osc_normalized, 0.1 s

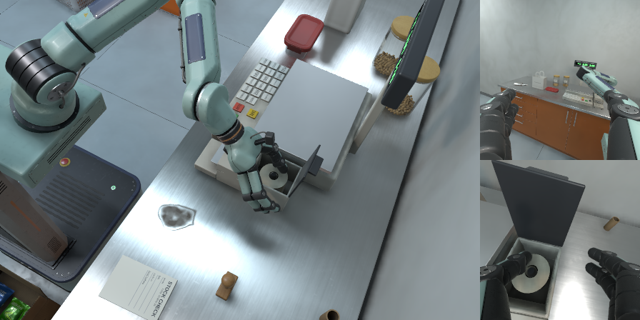R 120 -829 119, 1 -69 -72, -98 -14 12, 100, tips 0 -63 177, 15 60 178, -15 60 179. L 411 114 423, 31 -95 -9, -93 -32 18, 152, tips 0 92 177, 15 -91 178, -15 -91 178. Camera -334 -889 948, 49 17 -85, 45 -89 8

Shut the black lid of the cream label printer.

[0.020, -0.007, 0.081, 0.000, 0.000, 0.000, -0.32, 0.000, 0.000, 0.000, 0.000, 0.000, 0.000, 0.000, 0.000, 0.000, 0.000, 0.000, 0.000, 0.000, 0.000, 0.000, -1.00, 0.000, 0.000, 0.000, 0.000, 0.000, 0.000, 0.000, 0.000, 0.000]
